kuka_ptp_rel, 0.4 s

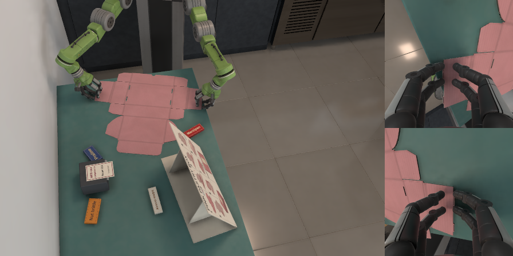R joints 22 -5 71 27 67 -126 116, 510 -273 19, 1 40 -92, -1 -92 -40, 15, tips 19 -15 147, 18 16 147, -18 15 147, -18 -14 146. L joints 22 1 60 35 71 -132 120, 520 272 20, 0 -40 -92, -2 -92 40, 14, tips 18 14 147, 18 -16 147, -18 -16 147, -18 14 146. Torso joints 664. Base. Camera 1738 240 1428, -60 0 -80, -6 100 4

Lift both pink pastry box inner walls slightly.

R: PTP_REL {A1 2.05, A2 2.38, A3 -1.19, A4 -3.42, A5 5.36, A6 -1.04, A7 -1.18}
R: GRIP(16.7)
R: SET_index({index_x 0.0, index_y -1.4, index_z -0.2})
L: PTP_REL {A1 1.88, A2 2.48, A3 -1.03, A4 -4.02, A5 5.31, A6 -0.85, A7 -1.10}
L: GRIP(17.1)
